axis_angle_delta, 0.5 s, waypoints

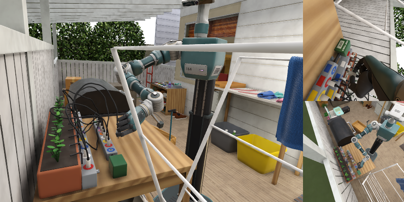R 607 -49 108, 59 -65 -49, 74 68 -1, 2, tips 19 34 107, 18 58 107, 7 45 63, -10 43 56, -22 42 50. Base. Camera 1053 484 421, -76 -61 -25, -64 77 6

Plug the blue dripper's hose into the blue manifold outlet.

position: 0.1 0.0 -1.3; rotation: -0.93 -0.37 0.04 0.9; gripper: 0.0; thumb: 0.0 0.7 -0.3; index: 0.1 -0.6 -0.3; middle: 0.0 0.0 0.0; ring: 0.0 0.0 0.0; little: 0.1 -0.1 0.0
base: 0.0 0.0 0.0
